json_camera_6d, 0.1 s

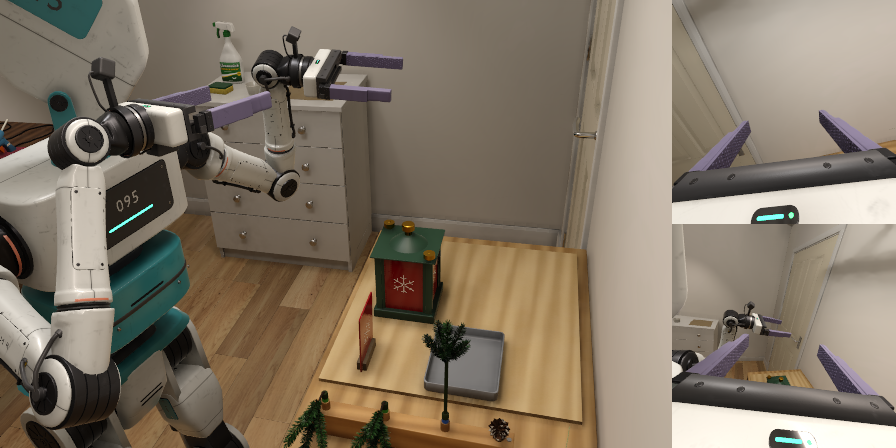R -160 -194 987, 64 -37 68, 77 19 -61, 128. L 111 -291 1284, 97 13 -21, -24 63 -74, 128. Base. Camera 924, -7 -86 -50
{"right": {"position": [-0.160, -0.194, 0.987], "rotation": [-0.095, -0.911, -0.402, 0.765, 0.191, -0.615], "gripper": 0.128}, "left": {"position": [0.111, -0.291, 1.284], "rotation": [-0.039, -0.765, -0.642, -0.240, 0.631, -0.738], "gripper": 0.128}, "base": [0.000, 0.000, 0.000]}

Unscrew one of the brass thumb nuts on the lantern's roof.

{"right": {"position": [-0.160, -0.194, 0.986], "rotation": [-0.095, -0.911, -0.402, 0.765, 0.191, -0.615], "gripper": 0.128}, "left": {"position": [0.111, -0.291, 1.284], "rotation": [-0.039, -0.765, -0.642, -0.240, 0.631, -0.738], "gripper": 0.128}, "base": [0.001, 0.000, 0.004]}
